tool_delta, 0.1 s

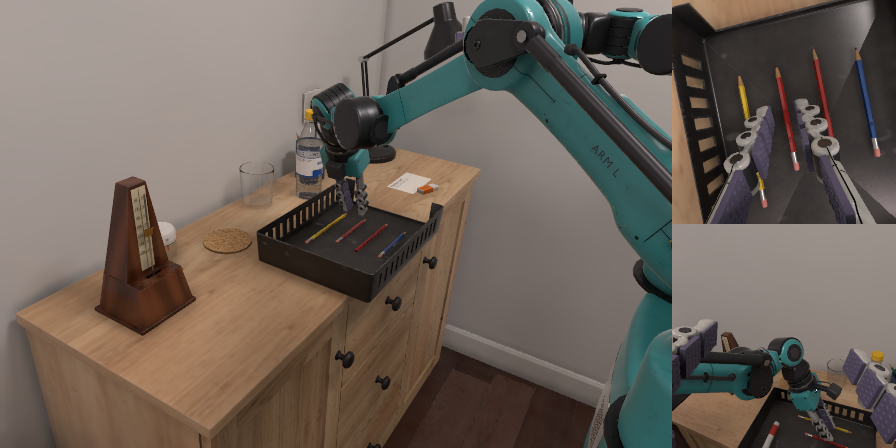R 208 117 921, -99 7 14, 15 30 94, 116. L 69 489 1030, 22 91 35, 86 0 -51, 23. Camera 562, 3 46 89, 100 -6 0

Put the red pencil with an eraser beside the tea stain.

R500499500500500500500 L499499509500500500500
